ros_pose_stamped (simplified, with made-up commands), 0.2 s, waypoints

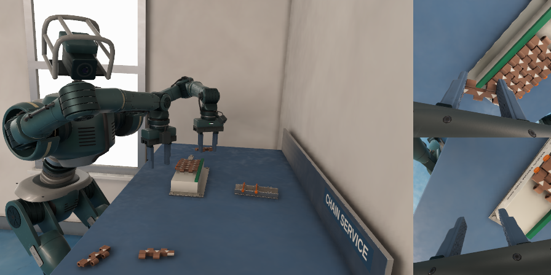R 362 28 104, 0 2 -100, 36 93 2, 52. L 424 273 110, 0 1 -100, -65 -76 -1, 47. Base. Camera 968 -861 446, -42 88 -23, 89 45 5
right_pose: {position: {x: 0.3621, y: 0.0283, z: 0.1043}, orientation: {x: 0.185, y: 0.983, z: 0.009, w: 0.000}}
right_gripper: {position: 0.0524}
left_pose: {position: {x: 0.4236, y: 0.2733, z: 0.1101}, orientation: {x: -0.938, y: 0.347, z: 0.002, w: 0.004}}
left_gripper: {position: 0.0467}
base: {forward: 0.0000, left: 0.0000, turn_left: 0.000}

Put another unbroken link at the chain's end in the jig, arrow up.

right_pose: {position: {x: 0.3732, y: -0.0224, z: 0.1062}, orientation: {x: 0.335, y: 0.942, z: 0.010, w: 0.000}}
right_gripper: {position: 0.0639}
left_pose: {position: {x: 0.4242, y: 0.2218, z: 0.1081}, orientation: {x: -0.913, y: 0.407, z: 0.003, w: 0.000}}
left_gripper: {position: 0.0367}
